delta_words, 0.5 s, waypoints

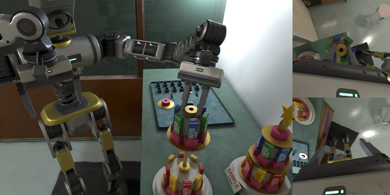R -244 305 437, 0 100 0, -82 0 -57, 110. L 117 335 447, -26 85 -46, -87 0 50, 34. Base. Camera 1525, -1 55 84, 100 2 0

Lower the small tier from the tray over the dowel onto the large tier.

R right 0 L down 73 close 4 B500500500
